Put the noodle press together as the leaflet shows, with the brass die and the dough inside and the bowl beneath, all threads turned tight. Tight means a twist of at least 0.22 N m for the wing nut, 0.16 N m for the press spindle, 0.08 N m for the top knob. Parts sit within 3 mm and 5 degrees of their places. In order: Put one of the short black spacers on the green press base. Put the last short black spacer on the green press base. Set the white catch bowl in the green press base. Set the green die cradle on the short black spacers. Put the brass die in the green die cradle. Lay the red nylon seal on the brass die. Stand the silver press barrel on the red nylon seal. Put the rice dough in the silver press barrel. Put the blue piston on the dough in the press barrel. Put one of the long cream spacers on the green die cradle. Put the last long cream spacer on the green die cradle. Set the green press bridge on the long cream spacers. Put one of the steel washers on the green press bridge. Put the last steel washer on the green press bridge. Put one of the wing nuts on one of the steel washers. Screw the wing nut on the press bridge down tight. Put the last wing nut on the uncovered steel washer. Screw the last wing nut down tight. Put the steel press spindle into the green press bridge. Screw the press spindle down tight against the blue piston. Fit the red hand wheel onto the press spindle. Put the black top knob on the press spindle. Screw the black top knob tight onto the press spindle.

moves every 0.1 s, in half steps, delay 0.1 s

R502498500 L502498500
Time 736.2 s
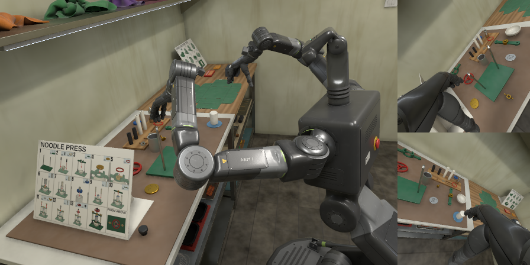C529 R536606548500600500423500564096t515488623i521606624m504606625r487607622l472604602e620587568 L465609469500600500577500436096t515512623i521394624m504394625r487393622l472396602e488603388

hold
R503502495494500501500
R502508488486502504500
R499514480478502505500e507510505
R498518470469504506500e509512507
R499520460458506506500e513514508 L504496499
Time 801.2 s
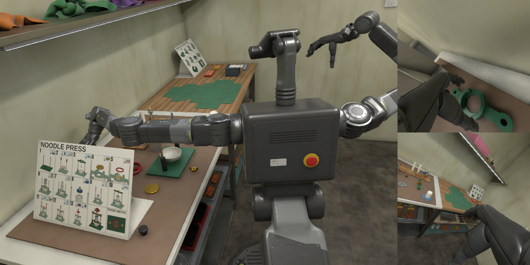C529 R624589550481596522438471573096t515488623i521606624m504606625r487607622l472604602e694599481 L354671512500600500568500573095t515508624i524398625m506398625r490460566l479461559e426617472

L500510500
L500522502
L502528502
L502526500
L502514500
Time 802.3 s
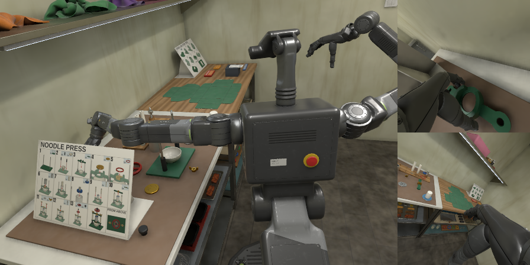C529 R624589550481596522438471573096t515488623i521606624m504606625r487607622l472604602e694599481 L354677512500600500568500573088t515505625i524402625m506401625r490460566l479461559e426618473

Lt500495500i500505500m500505500
Lt500495500i500505500m500505500
Lt500501500i500505500m500505500
Lt500502500i500501500m500505500
Lt500496500i500501500m500501500
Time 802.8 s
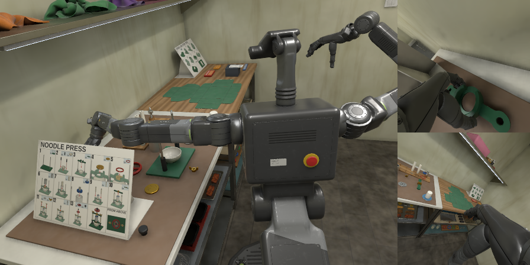C529 R624589550481596522438471573096t515488623i521606624m504606625r487607622l472604602e694599481 L354677512500600500568500573077t515500624i524409625m506408625r490460566l479461559e426618473

Lt500488501i500504501m500503500r500500498l500500499
Lt501482500i499507500m500506499r500500497l500500497
Lt501481500i499509500m500509499r500500497
Li499510500m500510499r500500497l501499497
Lr500500497
Lr500500497l501499498
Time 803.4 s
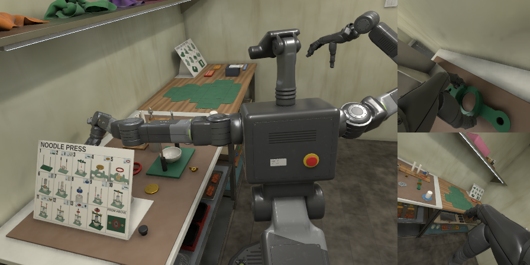C529 R624589550481596522438471573096t515488623i521606624m504606625r487607622l472604602e694599481 L354677512500600500568500573073t515498624i524410625m506409625r490460563l479461556e426618473

Lr500500497l500500498
hold
Lt500482500r500499497l500500498
L502484498
L502460500
L502432500500504500500r500499498l500499499
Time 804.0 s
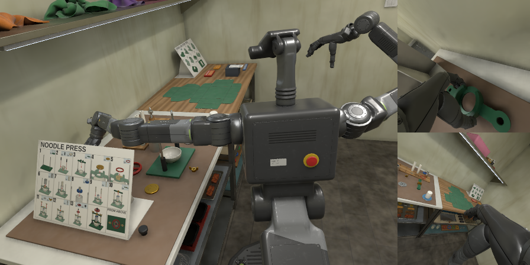C529 R624589550481596522438471573096t515488623i521606624m504606625r487607622l472604602e694599481 L354677512500600500568500573073t515498624i524410625m506410625r490459558l479460552e426618473

L502404502500514500500
L505388503500524500500
L505382507500532500500r499498499l500499499
L506384511500536500500
L508384515500536500500
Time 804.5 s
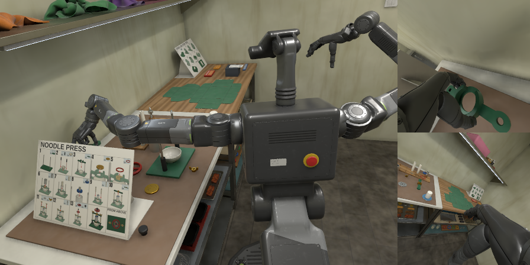C529 R624589550481596522438471573096t515488623i521606624m504606625r487607622l472604602e694599481 L354653513500600500578500562073t515498624i524410625m506410625r490458556l478459551e425615468

L511384523500536500500
L514386530498536502500
L517388536498536502500
Re498500500 L520392544500536500500e513464549
L525400553500536500500e519454552
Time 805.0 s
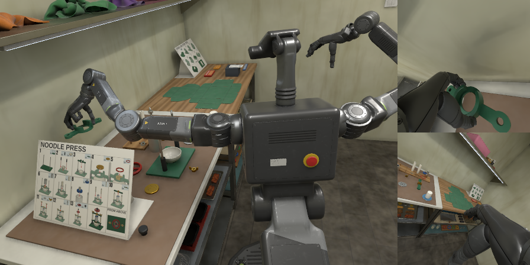C529 R624589550481596522438471573096t515488623i521606624m504606625r487607622l472604602e694599481 L357624519500600500594500534073t515498624i524410625m506410625r490457556l478458551e426611474

L533406562500536502500
L540418571500536502500
L547432580500534500500
L556446587500534500500
L563460590500536502500
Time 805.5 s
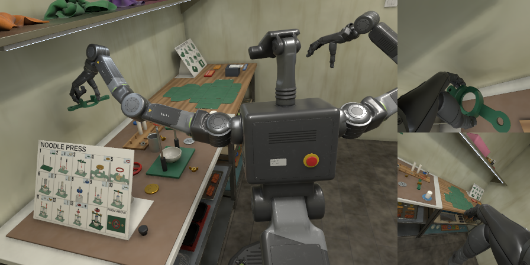C529 R624589550481596522438471573096t515488623i521606624m504606625r487607622l472604602e694599481 L365602536501600500600499502073t515498624i524410625m506410625r490457556l478458551e432599488

L571474587500536502500
L576486582500536500500
L583490577500536500500
L590492570502534500500
L597494561502534500500e503514508
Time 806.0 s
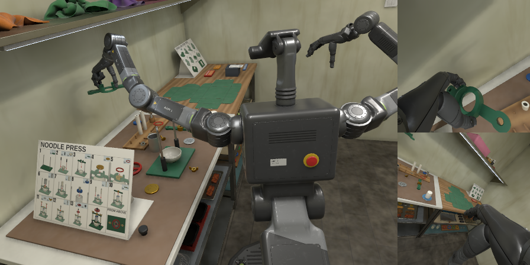C529 R624589550481596522438471573096t515488623i521606624m504606625r487607622l472604602e694599481 L383597559500600500595500470073t515498624i524410625m506410625r490457556l478458551e437596498

L602494549500536500500e499508504
L608492540500536500500
L613492531502536498500
L614496525500536498500
L614494519500536498500
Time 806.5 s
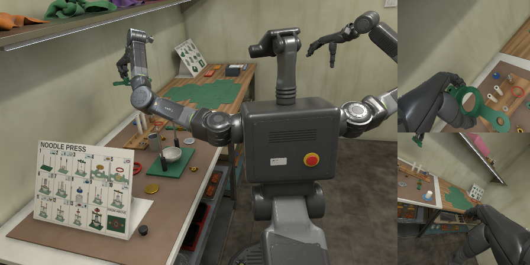C529 R624589550481596522438471573096t515488623i521606624m504606625r487607622l472604602e694598481 L410596573499600500581501442073t515498624i524410625m506410625r490457556l478458551e438599500

L614492511500536498500
L616492504500534498500e501504506
L617492498502534498500
L616494494500536498500
L616494492500536498500e505494509
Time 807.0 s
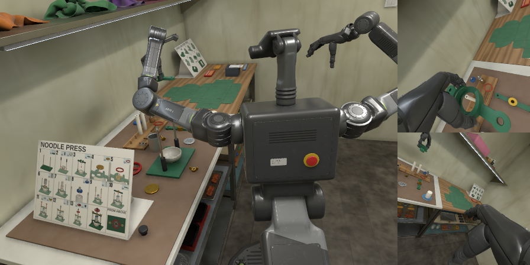C529 R625589550481596522438471573096t515488623i521606624m504606625r487607622l472604602e694599481 L439596576499600500559500419073t515498624i524410625m506410625r490457556l478458551e439602502

L616496490500536500500e505488507
Re500500500 L615496486500530500500e506478501
L615496482500518498500e510470503
L614496480500508498500e517464510
L614498480500504498500e522458511
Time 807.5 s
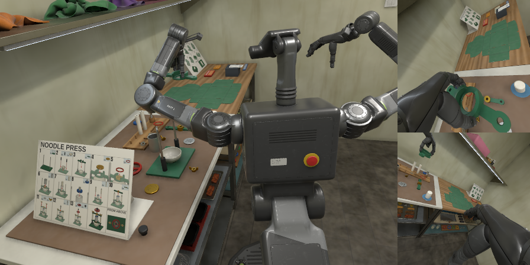C529 R625589550481596522438471573096t515488623i521606624m504606625r487607622l472604602e694599481 L469596574499600500535500406073t515498624i524410625m506410625r490457556l478458551e441598504

L616500478e528450512
L614500476e531440508
L610502475e538442511
L611502473e546440514
L611506473e553440515
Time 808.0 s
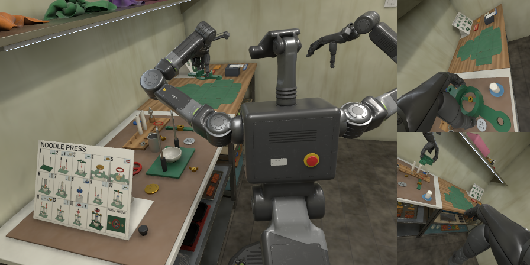C529 R625589550481596522438471573096t515488623i521606624m504606625r487607622l472604602e694599481 L499596569500600500533500406073t515498624i524410625m506410625r490457556l478458551e448584507

L609506473e557444516
L597510475e555458521
L578514477
L548510485
L521504491
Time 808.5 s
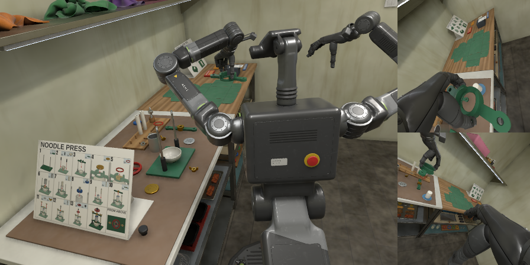C529 R625589550481596522438471573096t515488623i521606624m504606625r487607622l472604602e694599481 L525600563500600500533500406073t515498624i524410625m506410625r490457556l478458551e462572512

hold
hold
hold
hold
hold
L496498499
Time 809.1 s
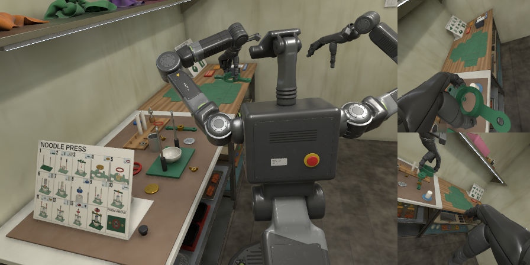C529 R625589550481596522438471573096t515488623i521606624m504606625r487607622l472604602e694599481 L528600562500600500533500406073t515498624i524410625m506410625r490457556l478458551e464572513

L494498497
hold
L497498496
hold
hold
B500500501
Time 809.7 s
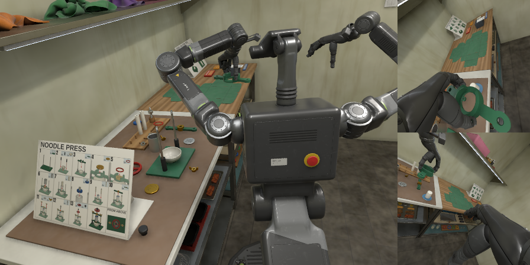C529 R625589550481596522438471573096t515488623i521606624m504606625r487607622l472604602e694599481 L528601562500600500533500406073t515498624i524410625m506410625r490457556l478458551e463572513

B500498506
B501496513
B502494520
B502492527
B502490534
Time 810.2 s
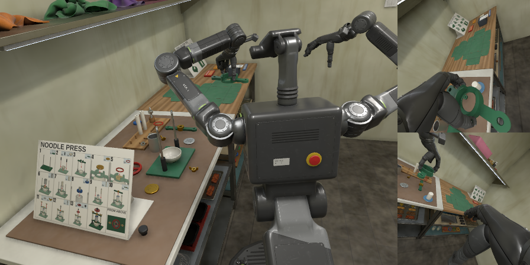C529 R622589553480596522435471570096t515488623i521606624m504606625r487607622l472604602e694599486 L524601561500600500537500407073t515498624i524410625m506410625r490457556l478458551e463572510

B503488540
B504486546
B504484552
B504483557
B505482563
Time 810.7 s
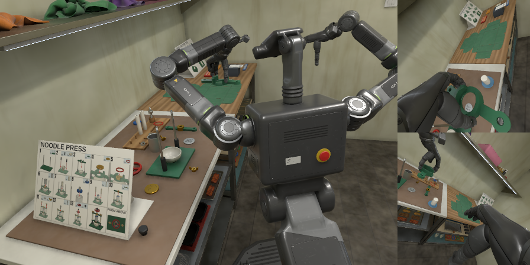C529 R610589564477596518424471559096t515488623i521606624m504606625r487607622l472604602e692599508 L513601555500600500552500415073t515498624i524410625m506410625r490457556l478458551e460572495

B506481567
B506479571
B506478575
B507477579
B507476581
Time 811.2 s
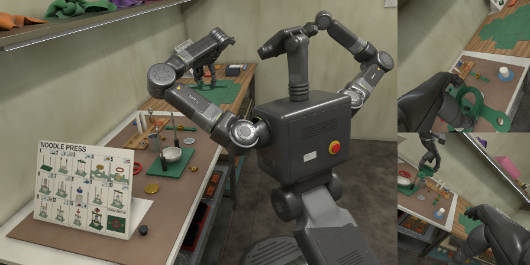C529 R588589575473596511412471537096t515488623i521606624m504606625r487607622l472604602e682599541 L496601541500600500572500431073t515498624i524410625m506410625r490457556l478458551e461572471

B507475583
B507475585
B508475586
B508475585
B508475586
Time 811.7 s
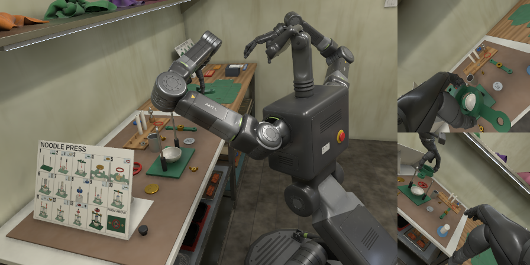C529 R559589582471596503405471508096t515488623i521606624m504606625r487607622l472604602e659599578 L482601521500600500590500457073t515498624i524410625m506410625r490457556l478458551e470572443

B507475587
B507475584
B507476581
B507477579
B506478577
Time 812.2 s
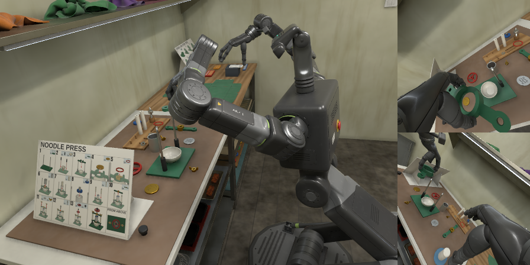C529 R529589578472596493407471478096t515488623i521606624m504606625r487607622l472604602e625599606 L475601497500600500599500487073t515498624i524410625m506410625r490457556l478458551e487572419

B506478574
B506479571
B506481566
B505482560
B504483555
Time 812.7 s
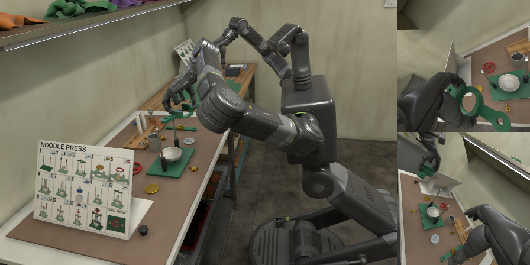C529 R506589569474596486416471455096t515488623i521606624m504606625r487607622l472604602e590599621 L474601476500600500599500513073t515498624i524410625m506410625r490457556l478458551e507572404

B504485550
B503488544
B503489537
B502491531
B502493525
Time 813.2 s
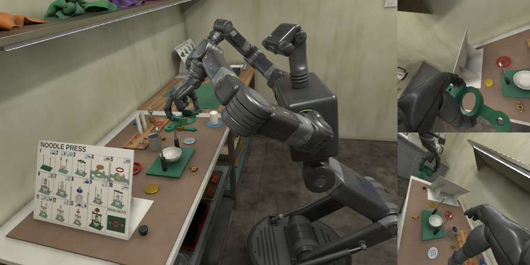C529 R493589559477596482424471441096t515488623i521606624m504606625r487607622l472604602e566599625 L477601463500600500596500529073t515498624i524410625m506410625r490457556l478458551e523572397

B501495518
B501496510
hold
hold
hold
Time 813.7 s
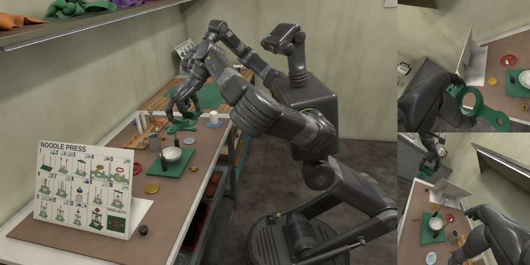C529 R489589557478596481427471438096t515488623i521606624m504606625r487607622l472604602e558599626 L478601460500600500594500534073t515498624i524410625m506410625r490457556l478458551e528572395

L500498500t502483500
L492500515500498500500
L482504533500494500500
L469510557500488500500e476478562
L460514574500484500500e475468584
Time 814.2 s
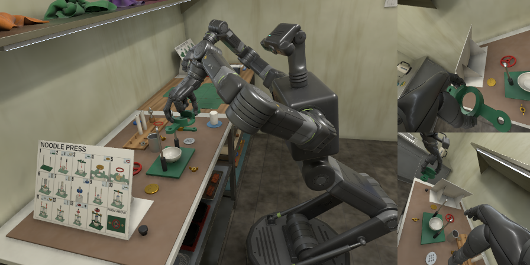C529 R489589556478596481427471438096t515488623i521606624m504606625r487607622l472604602e558599626 L475602464500600500593500536073t516498625i524410625m506410625r490457556l478458551e526571399

L455516585500482502500e469476599
L455518587500482502500t499482500m500509500e466492604
L455522587500480502500e465504610
L457522587500480502500e471510611
L457520587500482502500e476516616
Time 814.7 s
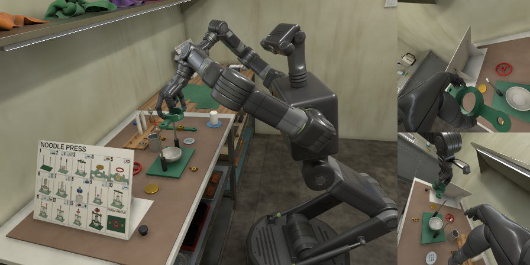C529 R489589557478596481427471438096t515488623i521606624m504606625r487607622l472604602e558599626 L463607486500600499586500552073t515498625i524410625m506410626r490457556l478458551e517567424

L457518587502484502500
L457520585
L458524578
L469526557500500502500e491542578
L482528533e488538548
